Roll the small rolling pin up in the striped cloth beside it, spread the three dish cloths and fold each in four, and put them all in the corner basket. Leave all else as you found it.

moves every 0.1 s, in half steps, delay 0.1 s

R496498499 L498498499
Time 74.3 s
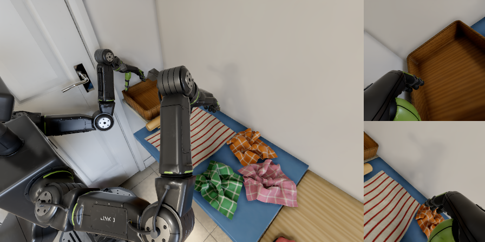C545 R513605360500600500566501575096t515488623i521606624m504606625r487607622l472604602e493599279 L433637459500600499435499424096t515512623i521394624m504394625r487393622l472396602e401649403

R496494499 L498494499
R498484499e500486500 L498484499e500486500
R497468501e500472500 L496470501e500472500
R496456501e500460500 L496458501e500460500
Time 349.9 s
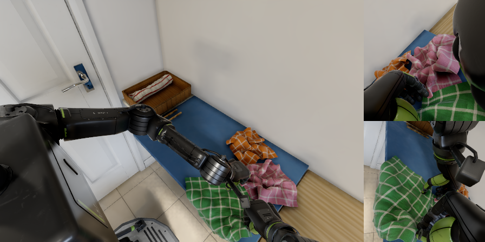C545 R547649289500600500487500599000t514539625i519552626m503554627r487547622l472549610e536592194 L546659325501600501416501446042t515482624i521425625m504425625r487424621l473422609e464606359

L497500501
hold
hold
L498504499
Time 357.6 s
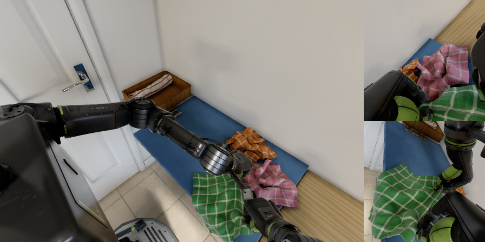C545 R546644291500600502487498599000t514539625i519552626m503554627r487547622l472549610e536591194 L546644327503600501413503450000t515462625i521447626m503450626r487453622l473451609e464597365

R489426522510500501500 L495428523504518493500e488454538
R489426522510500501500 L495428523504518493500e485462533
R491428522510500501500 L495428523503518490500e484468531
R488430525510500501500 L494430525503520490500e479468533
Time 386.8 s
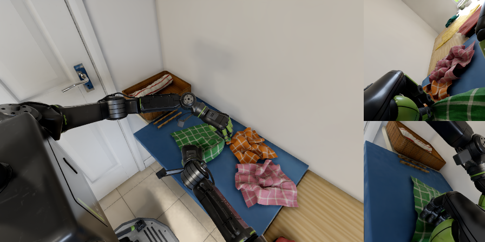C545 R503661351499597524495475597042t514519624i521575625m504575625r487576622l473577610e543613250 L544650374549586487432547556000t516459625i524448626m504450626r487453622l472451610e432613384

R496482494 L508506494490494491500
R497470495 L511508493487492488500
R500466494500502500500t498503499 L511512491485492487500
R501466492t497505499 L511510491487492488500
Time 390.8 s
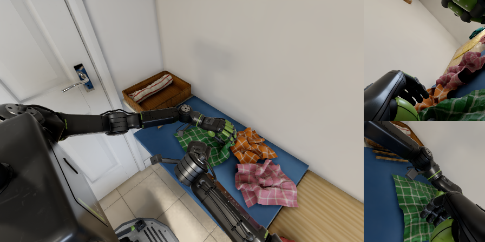C545 R509643340503599514522486597043t515518624i521575625m504575625r487576622l473577610e547604248 L545653373561575474435566538040t515480624i521425625m504425625r487425622l473423609e430623378

L474456517506490521500
L471468520504486520500
L470474522502484521500
L472474522502484521500
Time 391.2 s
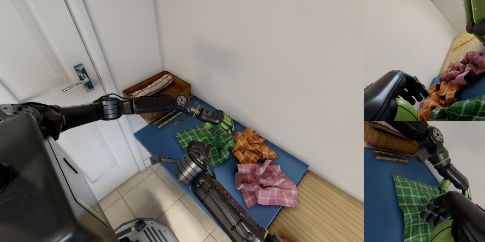C545 R509643340503599514522486597043t515518624i521575625m504575625r487576622l473577610e547604248 L539646378551584483423554535042t515481624i521425625m504424625r487424622l473422609e422611389

L474472523503484522500
L472472522503486522500
L472472522502486520500
L472474522502484520500
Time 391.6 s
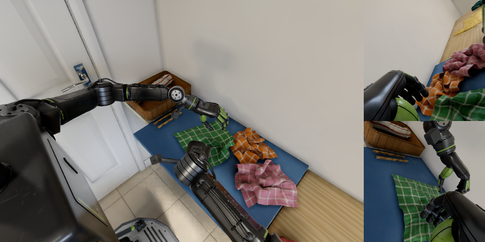C545 R509643340503599514522486597043t515518624i521575625m504575625r487576622l473577610e547604248 L534641382540591489413542527042t515481624i521425625m504424625r487424622l473422609e420601394

L472474522502484521500
L472472522503484522500
L473472525503484522500e494454511
L474474523504484520500e495458509
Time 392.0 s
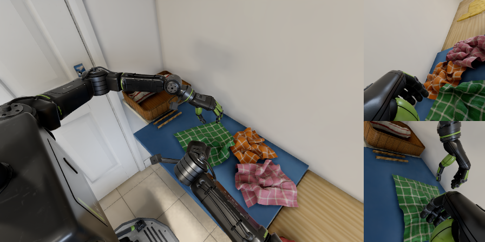C545 R509643340503599514522486597043t515518624i521575625m504575625r487576622l473577610e547604248 L527635388525597495405526516042t515481624i521425625m504424625r487424622l473422609e417588399

L474476521502486520500e498468506
L477478518503488518500e499472504
L482480515502490513500
L486486510501494511500
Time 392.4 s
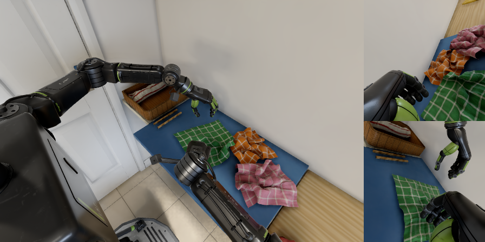C545 R509643340503599514522486597043t515518624i521575625m504575625r487576622l473577610e547604248 L521631393512599499401512507042t515481624i521425625m504424625r487424622l473422609e416582400

L492492504500496506500
hold
L499498497
hold
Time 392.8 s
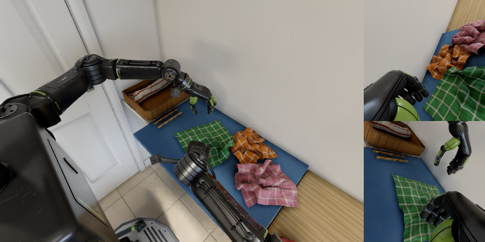C545 R509643340503599514522486597043t515518624i521575625m504575625r487576622l473577610e547604248 L520630395509600499400509504042t515481624i521424625m504424625r487424622l473422609e416581400

L499500497t500506500i500495500m500495500r500494500l500494500
L503510499500494500500t500518500i500483500m500483500r500484500l500486499
L508524502501488503500t500521500i500480500m500480500r500482500l500484498
L513538506501480504500r500485500
L516546509501476504500l500495498
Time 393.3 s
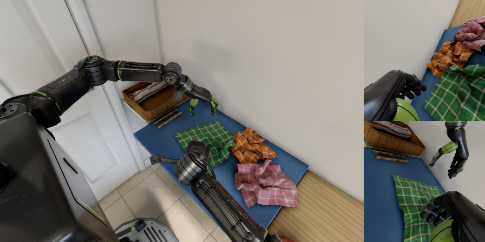C545 R509643340503599514522486597043t515518624i521575625m504575625r487576622l473577610e547604248 L522635396507600500400507496081t515501624i521405626m504405626r487406622l472405607e419583399

L515550511501474504500t500502500l500497499
L514550509498472506500
L514550509498472506500
L514552509501474504500e534518486
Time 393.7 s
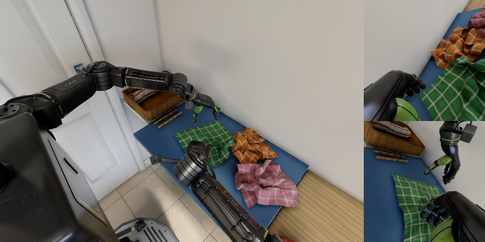C545 R509643340503599514522486597043t515518624i521575625m504575625r487576622l473577610e547604248 L525645398503600500402503478085t515503624i521404625m504404626r487403622l473404607e423586398

L513552506501478503500
L509550505501482503500
L503542503
L500528500
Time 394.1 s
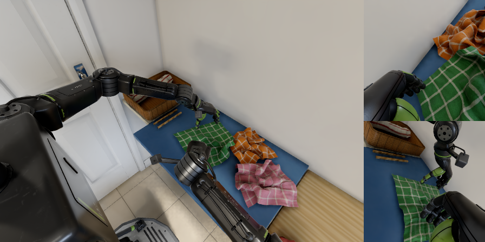C545 R509643340503599514522486597043t515518624i521575625m504575625r487576622l473577610e547604248 L527656399500600500407500464085t515503624i521404625m504404626r487403622l473404606e429591395

L498514499
L499502497500500500500
hold
hold
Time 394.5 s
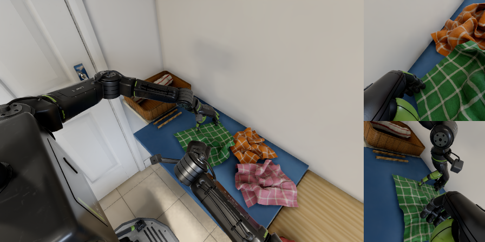C545 R509643340503599514522486597043t515518624i521575625m504575625r487576622l473577610e547604248 L527659400500600500407500463085t515503624i521404625m504404626r487403622l473404606e430593394

L501502498
L500508500
L498512499
L496512499
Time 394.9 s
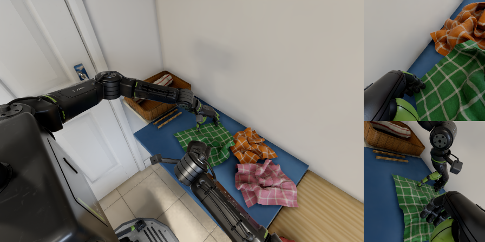C545 R509643340503599514522486597043t515518624i521575625m504575625r487576622l473577610e547604248 L527661400500600500407500464085t515503624i521404625m504404626r487403622l473404606e430594393

hold
hold
L498504499
hold
Lm500499500
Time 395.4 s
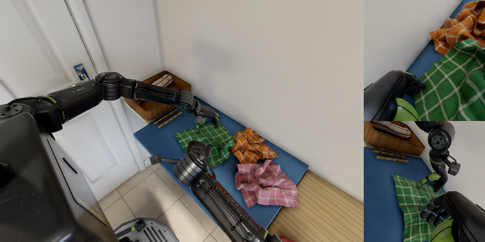C545 R509643340503599514522486597043t515518624i521575625m504575625r487576622l473577610e547604248 L527662400501600501407501464085t515503624i521404625m504404625r487403622l473404606e430594393

L493504502
L487504506499498502500
L479502512499496502500m500499501
L476502517499496502500
L473502519499496502500
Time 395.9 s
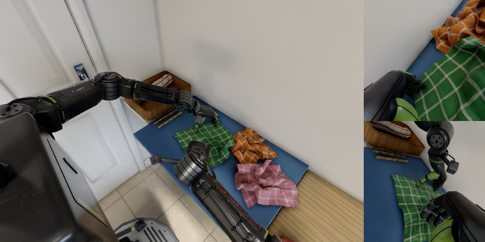C545 R509643340503599514522486597043t515518624i521575625m504575625r487576622l473577610e547604248 L526662401501600501407501463086t515503624i521404625m504402625r487403622l473404606e428594394

L473504519499494502500
L473504519
L473504519499496502500m500502500e483494507
L474504517497494501500m500503500
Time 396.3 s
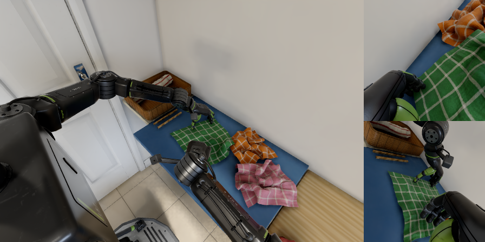C545 R509643340503599514522486597043t515518624i521575625m504575625r487576622l473577610e547604248 L521662406501600501409501460086t515503624i521404625m504401625r487403622l473404606e423594396

L473504519499494502500
L474504517499492502500
L472502516499488502500m499502501
L472502516499486502500
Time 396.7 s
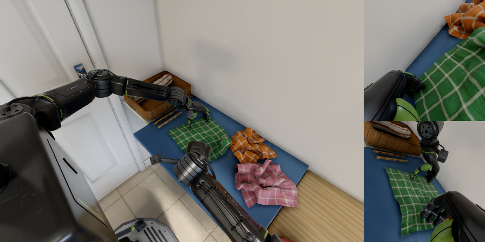C545 R509643340503599514522486597043t515518624i521575625m504575625r487576622l473577610e547604248 L516662409501600501411501455085t515503624i521404625m505403625r487403622l473404606e419593397

L472504516499486502500
L472504514499486502500
L472504514499486502500
L472504514499488502500
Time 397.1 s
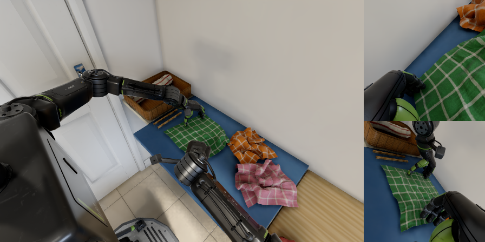C545 R509643340503599514522486597043t515518624i521575625m504575625r487576622l473577610e547604248 L511661413501600501416501446085t515503624i521404625m504403625r487403622l473404606e415593398

L475504511499488502500
L480504510499490502500
L483504507499492502500
L489504503
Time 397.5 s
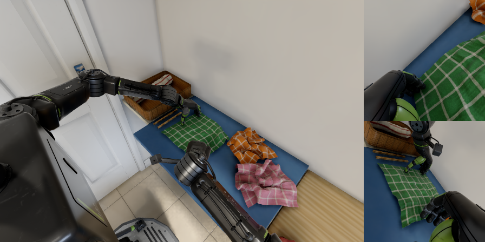C545 R509643340503599514522486597043t515518624i521575625m504575625r487576622l473577610e547604248 L507662415501600501420502440085t515503624i521404625m504403625r487403622l473404606e412594398

hold
hold
L496492499m499501500
L494482498t500499500
L496482499
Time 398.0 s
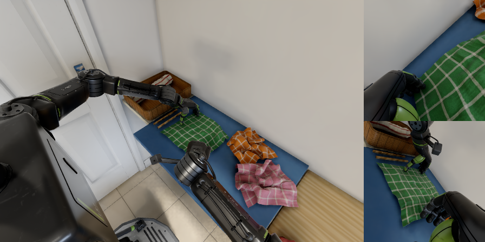C545 R509643340503599514522486597043t515518624i521575625m504575625r487576622l473577610e547604248 L506661415501600501420501439085t515503624i521404625m503404626r487403622l473404606e412593399

Lm501499500
Lt500501500
Lt500501500
R500498500 Lt500494500i500505500m500506500r500505500l500506502
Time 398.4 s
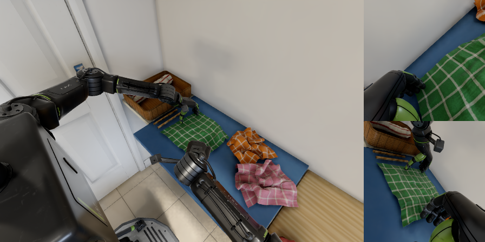C545 R509643340503599514522486597043t515518624i521575625m504575625r487576622l473577610e547604248 L506659416500600501421501439085t515503624i521404625m504403626r487403622l473404606e411592399

R505500510498504499500 L499494497t500488500i500512500m500511500r500511500l500511503
R512500521497508501500 L497490497t500489500m500512500r500511500l500512502
R519500533496510501500 L496486494t500489500i500511500m500512500r500511500l499510500e499488504
R525502541496512501500 L494484494t500489500i500511500m500511500r500512500
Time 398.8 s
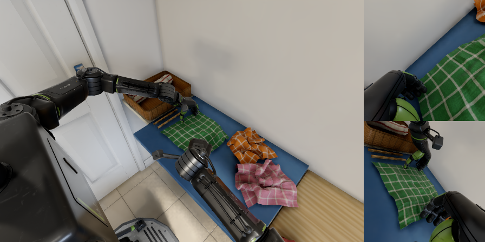C545 R511643344503599511526488596043t515518624i521575625m504575625r487576622l473577610e547604252 L505658415500600501421501439060t515491625i521416626m504416626r487415622l473419610e411591399

R527504546495516503500 L494484494500502500500t500491500i500505500m500505500r500505500l499501499
R527506546495516503500 L492486491498504499500t500498500i500505500m500504500r500505500l500501500
R525508546496516501500e489494547 L491490489498506499500t500498500l500501500
R523510545496518501500 L488494490500508500500t500497499i500504499m500503499
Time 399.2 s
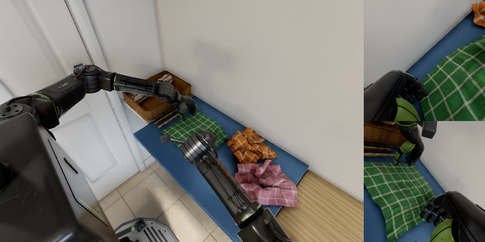C545 R517645355502600507537493593043t515518624i521575625m504575625r487576622l473577610e545604262 L504655414501600500419501441045t515484625i521424626m504424626r487423622l472421609e409590400

R524512543495518503500 L489498488502510501500t500498500i500501500m500501500
R524514543495518503500 L489500488500512500500
R526514544495518503500 L489498488500512500500
R525512546497516501500 L489496488500510500500
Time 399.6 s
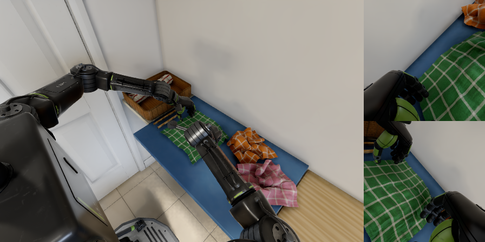C545 R522648363501600503548497588043t515518624i521575625m504575625r487576622l473577610e542604269 L502655412501600500415501447042t515482625i521425626m504424626r487424622l472422609e406589400

R524512543497516501500 L491498489500510500500
R523516541497516501500 L490500491500510500500
R517526526497510501500 L490506491
R509534511 L493510489500502500500
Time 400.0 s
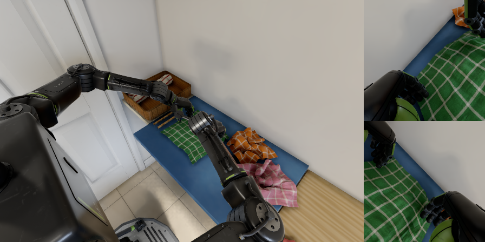C545 R527653373500600499558501581043t515518624i521575625m504575625r487576622l473577610e536605280 L500656410501600500411501454042t515482625i521425626m504424626r487424622l472422609e403589400

R504534499 L496510492
R503524499e496506501 L497506495
R503512499 L499504496
L499500496
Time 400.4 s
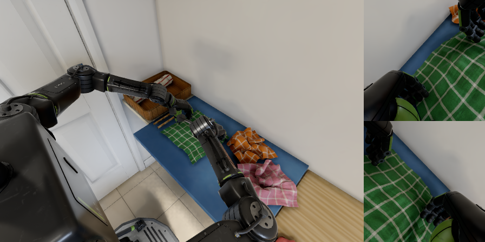C545 R528658374500600499558501581043t515518624i521575625m504575625r487576622l473577610e535607280 L499658409501600500411501454042t515482625i521425626m504424626r487424622l472422609e403590400

L499498497
hold
hold
R499500496500504500500 L501498498
R499502496500508500500 L503500499
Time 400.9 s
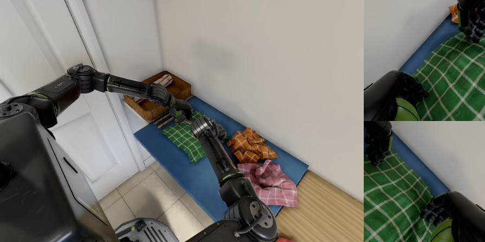C545 R528659374500600499558501581043t515518624i521575625m504575625r487576622l473577610e535607280 L499658409501600500411501454042t515482625i521425626m504424626r487424622l472422609e403590400

R499502496500510500500 L503500499500498500500
R499502496500510500500 L503500499
R499504496500510500500 L502500501
R499504496502508501500 L503502499500498500500
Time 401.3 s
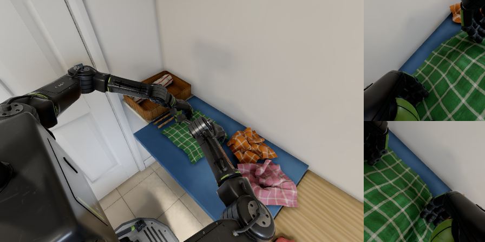C545 R528660373500600499563501577043t515518624i521575625m504575625r487576622l473577610e534608280 L500659410501600500412501453042t515482625i521425626m504424626r487424622l472422609e403590400

L501500498
R501498496500502500500
hold
hold
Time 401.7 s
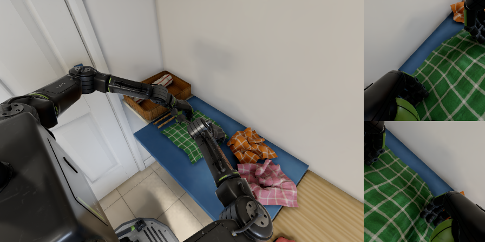C545 R528661373500600500566501575043t515518624i521575625m504575625r487576622l473577610e534609280 L500660410501600500412501452042t515482625i521425626m504424626r487424622l472422609e404591400

R499504497 L499504497
R499510497 L501510498
R499516497 L501514496
R501514498 L501512498
